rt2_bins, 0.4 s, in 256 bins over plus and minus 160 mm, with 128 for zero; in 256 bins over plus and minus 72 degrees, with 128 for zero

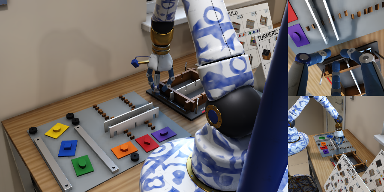R 448 -230 112, 2 0 -100, 49 -87 1, 24, tips 0 -21 146, 17 10 147, -17 10 147. Base. Camera -131 470 662, 57 -62 -54, -73 -68 1

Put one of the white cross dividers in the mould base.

0 149 191 118 128 130 176 211 128 128 128 128 128 128 128 128 128 128 128 128
